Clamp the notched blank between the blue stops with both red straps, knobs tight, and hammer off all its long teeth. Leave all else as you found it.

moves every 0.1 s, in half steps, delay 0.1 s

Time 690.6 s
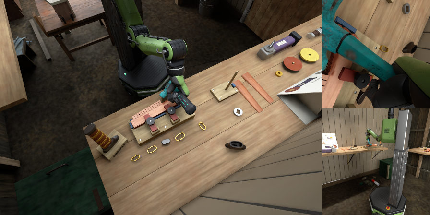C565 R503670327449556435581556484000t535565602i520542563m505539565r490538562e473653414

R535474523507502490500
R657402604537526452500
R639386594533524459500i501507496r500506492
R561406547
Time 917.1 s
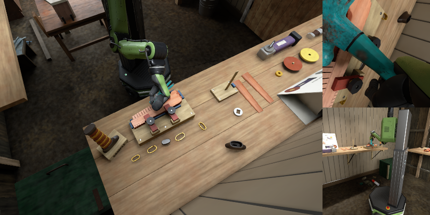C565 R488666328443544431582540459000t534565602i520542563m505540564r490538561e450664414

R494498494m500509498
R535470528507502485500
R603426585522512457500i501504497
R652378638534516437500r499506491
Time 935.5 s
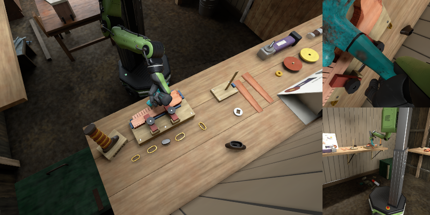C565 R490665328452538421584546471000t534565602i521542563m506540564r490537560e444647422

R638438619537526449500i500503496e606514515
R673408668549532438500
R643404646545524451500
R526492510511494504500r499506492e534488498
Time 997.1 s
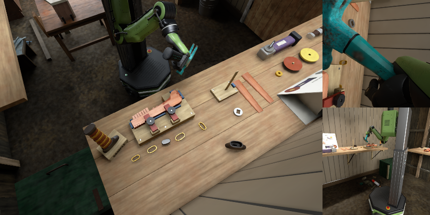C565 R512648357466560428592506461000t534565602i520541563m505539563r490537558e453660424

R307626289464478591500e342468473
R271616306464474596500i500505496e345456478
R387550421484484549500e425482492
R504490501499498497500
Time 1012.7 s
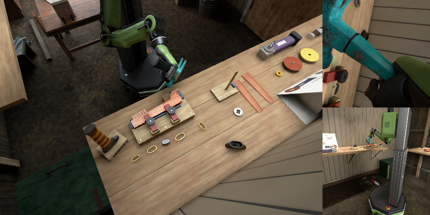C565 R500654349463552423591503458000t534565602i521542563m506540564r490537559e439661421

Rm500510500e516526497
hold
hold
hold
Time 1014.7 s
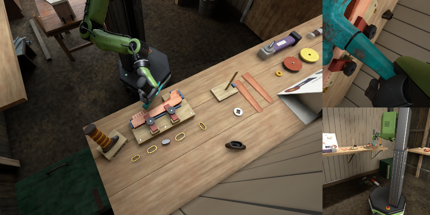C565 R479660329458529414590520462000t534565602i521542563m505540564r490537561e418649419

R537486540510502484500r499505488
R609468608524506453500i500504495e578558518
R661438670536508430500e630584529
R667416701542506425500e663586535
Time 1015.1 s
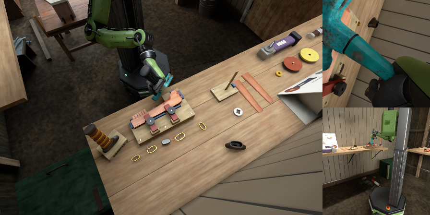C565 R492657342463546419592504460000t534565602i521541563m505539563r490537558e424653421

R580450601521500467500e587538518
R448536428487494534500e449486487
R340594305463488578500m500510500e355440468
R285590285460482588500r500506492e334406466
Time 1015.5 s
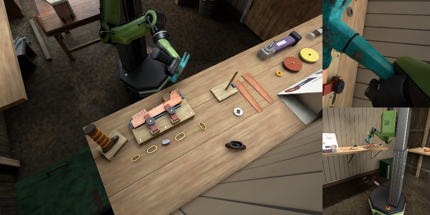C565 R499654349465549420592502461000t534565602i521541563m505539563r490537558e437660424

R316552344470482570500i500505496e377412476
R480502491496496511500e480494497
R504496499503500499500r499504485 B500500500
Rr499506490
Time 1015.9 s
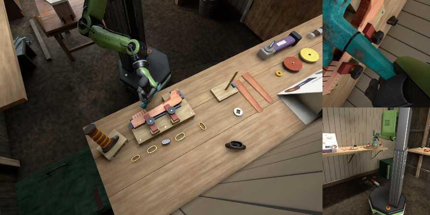C565 R478662329460526412591524465000t534565602i520541562m505539563r490537559e416648420

hold
hold
R505482497
R506488496501498496500i500506498
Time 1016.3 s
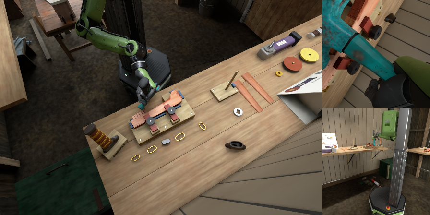C565 R479661328461525412591523466000t534564602i520541562m505539563r490537559e416648420

R554488546515506473500e537528508
R626470621532516443500e596574522
R677442684545518422500i501507498e650600531
R674414704551514422500e677578539
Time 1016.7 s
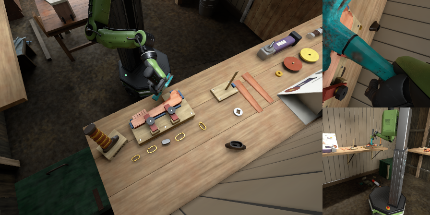C565 R499657348467552421592500461000t534565602i520541563m505539563r490537558e433658423

R570456587525504470500m500511500e585532516
R434534408483494537500e446478479
R327588293460486579500e349438459
R281582288459480590500e335410463
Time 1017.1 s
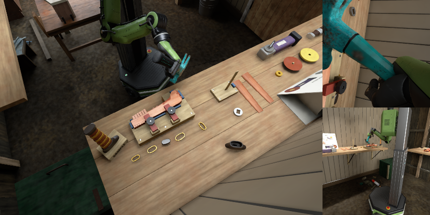C565 R493658340461544419592510462000t534565602i521542564m506540564r490537559e429655422

R314548350469480574500m500510500e376418475
R479504493496496511500e482498496
R499488489499498497500r499506487 B500500499
R491476476r499505489
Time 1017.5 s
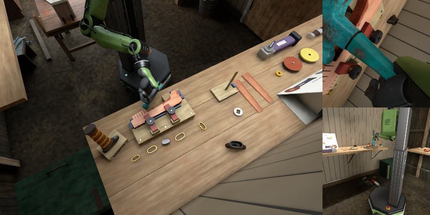C565 R480662330458528413590525465000t534565602i521543564m506541565r490538561e420649421

R488484485i499504496m499509498
R488486492r500505488
hold
R501488498502498501500i500504495m499509498r499505488
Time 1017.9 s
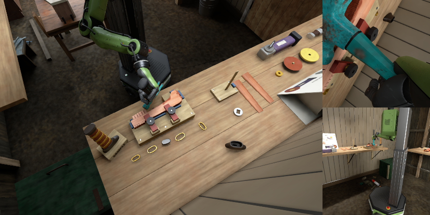C565 R480661329459529413591522464000t534565602i520543564m506540564r490538561e419648420

R565480564515504474500e542532512
R637462637532510443500e599572525
R679438695543510428500e650594538
R654422683542506438500e654566539
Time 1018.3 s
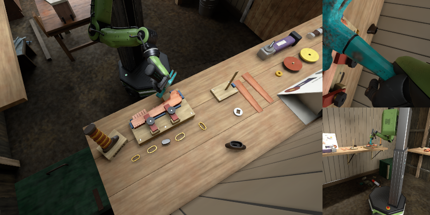C565 R502655351468555423592500461000t534565602i521542563m505540563r490537558e436658425

R532478536509498492500e538516506
R400550365472490552500e411464470
R301588282457486583500e335424457
R267576292459482583500r500506491e337400464
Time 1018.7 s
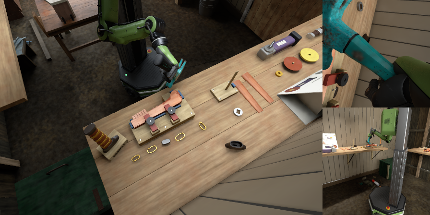C565 R489659336460538417592516464000t534565602i521542563m505539563r490537558e426652421

R368530398e409438482
R538496543509502492500r500504486e527530507
R502484475499498496500m500509497r499505487 B500500499
Ri500505495r499506491
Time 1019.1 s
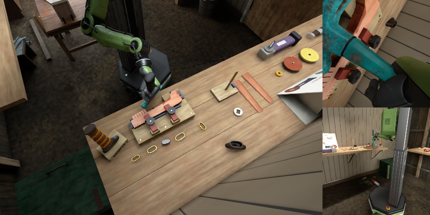C565 R484662330461531413592521466000t534565602i521542563m505539563r491537559e421648421

hold
Rr499506489
hold
R511494510505500498500
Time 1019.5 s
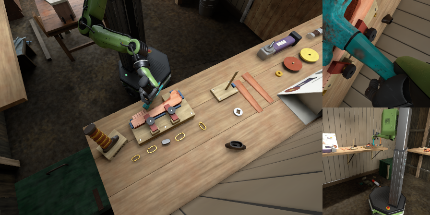C565 R481661328461529412592521466000t534565602i521542563m506540563r490537560e419646420

R582488583521506469500
R645466656537510441500
R671438706547512429500m499510500e644584549
R619440653535506453500e616560533
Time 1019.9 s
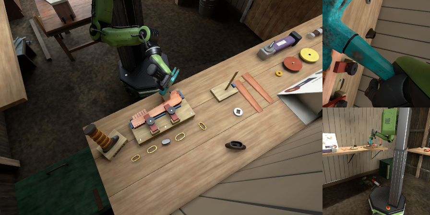C565 R504656354470558424592498462000t534565602i521541563m505539563r490537558e436657426

R495498484494496511500e501506492
R376546324462486561500e392442457
R295570279454482584500e340406454
R275556311461478584500i499505496m500511501r499506492e352392464
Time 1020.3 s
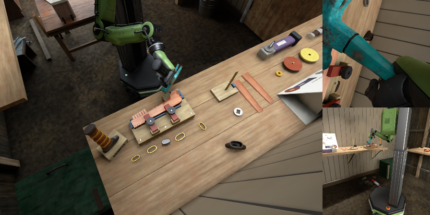C565 R486660333462534414592519466000t534565602i521541563m505539563r490537558e423649421

R404518435483488537500e432456487
R507492504501498498500r499506486
Rr499506490
R491490484500498500500
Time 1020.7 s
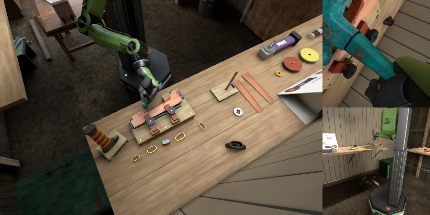C565 R481660328463527411592522468000t534565602i520542563m505540564r490538561e418645420

Rr500505489
Ri500504496m500509499
R492494491m500509498r500505488
R536484536510504484500i501504496
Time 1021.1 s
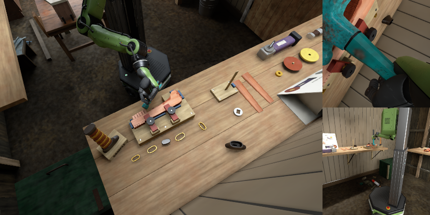C565 R481660328462528412592522468000t534565602i520542563m505540564r490538561e418645420

R598466597524512460500
R642440648536514443500
R645428670542512440500e636564534
R547468567515504482500e552528509
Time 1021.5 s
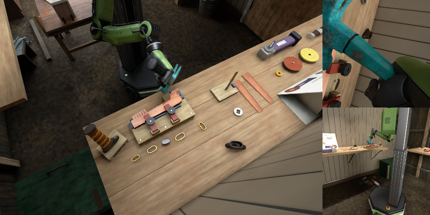C565 R504651354469556423592498461000t534565602i521541563m506539563r491537558e436654425

R415542408481492542500e433478479
R325594309465482572500r499506491e363432468
R306610313470476564500r499506492e372426479
R395562413e432464494
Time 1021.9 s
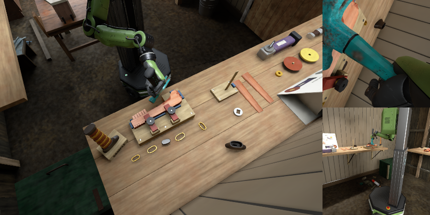C565 R479662326463529412592522468000t534565602i521542563m506540564r490537563e418644421

R517492531506504500500m500510499r499505487e510518501
R517470476496496492500r499506489e505492491 B500500499
R502480469i499505496e494484492
R481496483m499510500e487488495
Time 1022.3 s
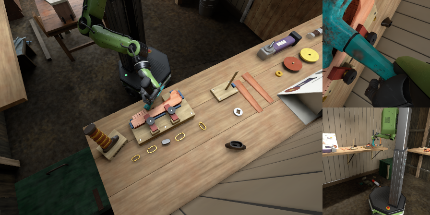C565 R482663328464532412593519469000t534565602i521541563m506540563r490537559e419644421

Re493498495
R485494482
R523492519507502492500
R593480592524510466500
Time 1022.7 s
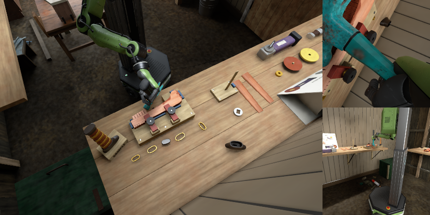C565 R483663330464534413593518468000t534565602i520541563m506540563r490537558e419645422

R653452657539516442500
R669428702548516434500
R601442632532508462500
R471502462491494520500
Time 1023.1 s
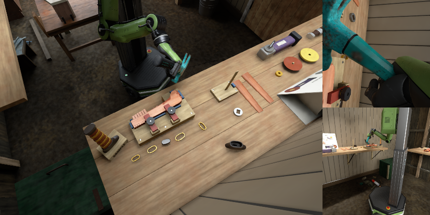C565 R511653361474564428592493461000t534565602i520541563m506540563r490537559e441657428

R351558319460484567500
R279570282455480582500r499506492
R280546322464478574500
R439508462490490522500i500506496
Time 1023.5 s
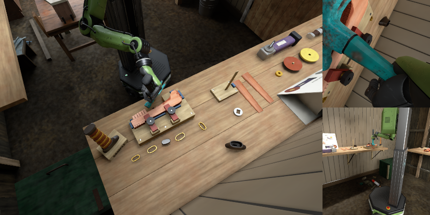C565 R479661326462529412592522468000t534565602i520542563m506540565r490537563e421645421

R506494502503498499500 B500500500
Ri500504495e493482489
R498484487499498497500r500505489e496498492
Ri501506497e496510492
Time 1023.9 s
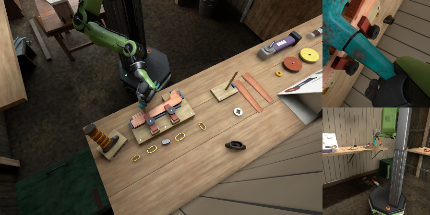C565 R478661327463530412592523469000t534565602i520541562m505540564r489538560e417640421

Re494506492
R502488488499498497500
R501492492r500505489
R498492495
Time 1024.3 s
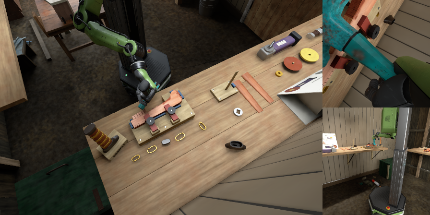C565 R478660327463529412592524469000t534565602i520541562m505540563r490538560e417640421

R502482501502502501500i501506498
R509466510503506503500
R515450524504510506500
R516440544509514510500i500506497r500506490
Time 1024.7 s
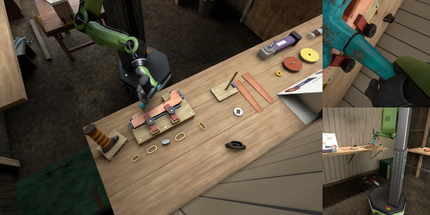C565 R479655329458527413590527465000t534565602i521542563m506540563r490537559e419640420

R516442552509514510500e535512495
R512454544510510508500e532516494
R509482529509506505500e525522496
R507490511e516512497
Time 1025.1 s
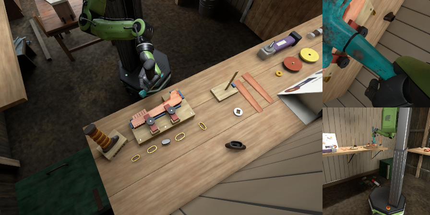C565 R481645337450528418585534460000t534565602i521542563m506540563r491537559e424639419

Re509514499
Rr499506490e507512498
R505498504
Re506504502
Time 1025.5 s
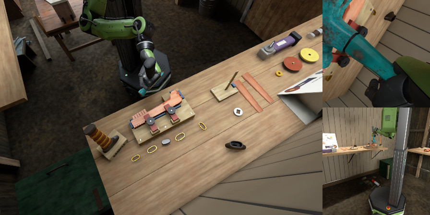C565 R480645337450528418585534459000t534565602i521542563m506540563r491537559e424640419

R503500503505498498500i499506496r499506491
R504512506m499510500e503508503
R507522505e506526502
R509536505e510546501
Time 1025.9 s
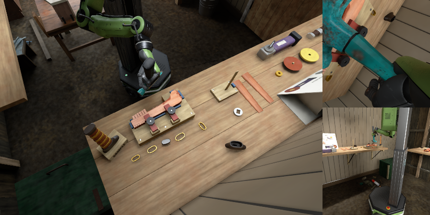C565 R480647337450529418585534461000t534565602i520542563m505540563r490537559e422637420

R509534503e509544499
R509532505r499506491e511542500
R508530507e509542499
R509530505e509542499
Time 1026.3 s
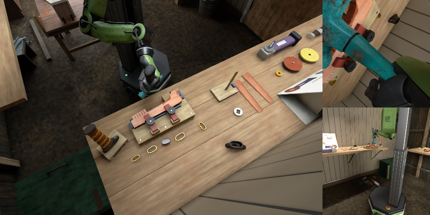C565 R480653337450529418585535461000t534565602i520542563m505540563r490537559e422643420

R509528505e510540497
Re511536498
Re511522498
Ri501506496e511516500
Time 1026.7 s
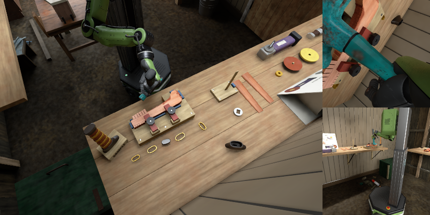C565 R480657337450529418585535461000t534565602i520542563m505540563r490537559e422648420

Re511518500
R507504505e511520500
R505502504m500510500
R505502504
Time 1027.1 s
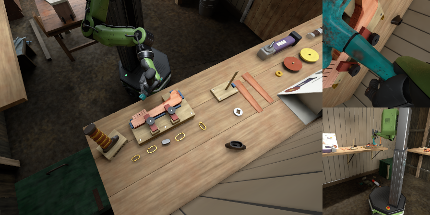C565 R480657337450529418585534461000t534565602i521542563m505540563r490537559e422648420

R517500512506500494500
R568494549518508468500e564540510
R623482591529516440500e615566517
R658464623538518426500e653572522
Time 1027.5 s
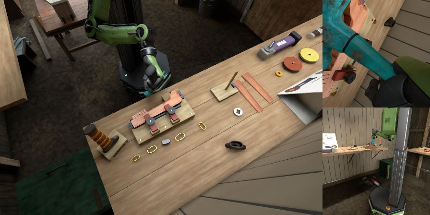C565 R491656346453546424588520458000t534565602i521542563m506540563r490537559e432653422

R641448606535514436500e643540520
R529492485505500491500i500506496
R401548347473484552500
R327594293462472584500e369454469
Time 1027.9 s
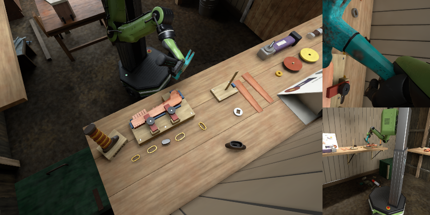C565 R498655344456551426589515457000t534565602i521542563m506540563r490537559e440653421

R317610320467462588500e384466485
R416562426486478546500e449498495
R507494505503500499500i500505496r499504486
Rr499506490
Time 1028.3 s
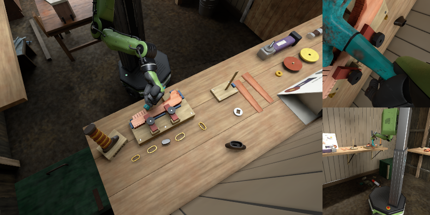C565 R484664327453530417587534463000t534565602i521542563m506540564r490537560e431650420

hold
hold
Rr500505489
hold
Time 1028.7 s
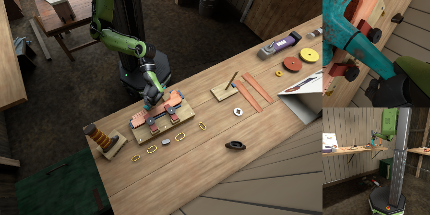C565 R484663326453531417587532463000t534565602i521542563m506540564r490537560e430650419

R532486535509502486500i499504495m499509498
R594466601523510459500
R636438657532516437500r499506490
R639420686539518431500
